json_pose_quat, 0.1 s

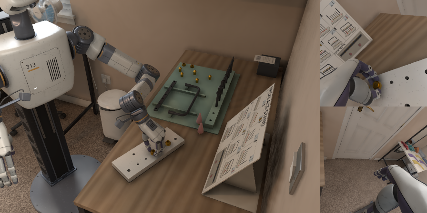R 442 -299 241, 0 0 -100, 91 -41 0, 96, tips 15 -12 123, 21 106 124, 4 106 125, -13 107 122, -28 104 102. L 577 152 45, 0 0 -100, -98 -19 0, 16, tips 15 -29 124, 24 -61 126, 6 -60 125, -10 -41 61, -21 -40 55. Base. Camera 1135 -402 897, -54 57 -62, 73 68 -1
{"right": {"position": [0.442, -0.299, 0.241], "rotation": [0.002, 0.840, 0.542, -0.002], "gripper": 0.096, "thumb": [0.015, -0.012, 0.123], "index": [0.021, 0.106, 0.124], "middle": [0.004, 0.106, 0.125], "ring": [-0.013, 0.107, 0.122], "little": [-0.028, 0.104, 0.102]}, "left": {"position": [0.577, 0.152, 0.045], "rotation": [0.001, 0.770, -0.638, -0.002], "gripper": 0.016, "thumb": [0.015, -0.029, 0.124], "index": [0.024, -0.061, 0.126], "middle": [0.006, -0.060, 0.125], "ring": [-0.010, -0.041, 0.061], "little": [-0.021, -0.040, 0.055]}, "base": [0.000, 0.000, 0.000]}

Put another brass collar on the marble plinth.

{"left": {"position": [0.577, 0.152, 0.043], "gripper": 0.001, "thumb": [0.015, -0.035, 0.123], "index": [0.023, -0.058, 0.125], "middle": [0.006, -0.057, 0.124], "little": [-0.021, -0.040, 0.056]}}
